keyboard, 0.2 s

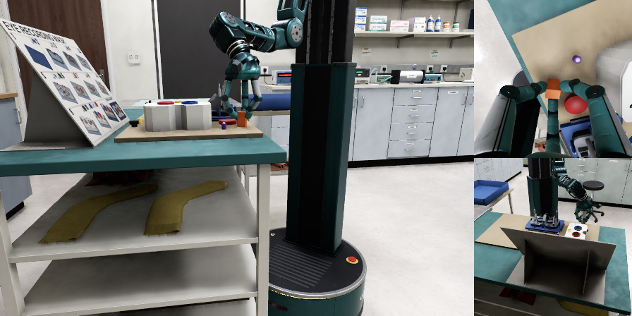R 14 105 880, -2 100 -4, -76 1 65, 23, tips 0 -19 151, 18 11 151, -16 9 151. Base. Camera 1014, 0 26 97, 100 1 0

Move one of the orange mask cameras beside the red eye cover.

> x15 thumb 0 -3 2 index 4 3 3 middle -4 2 2
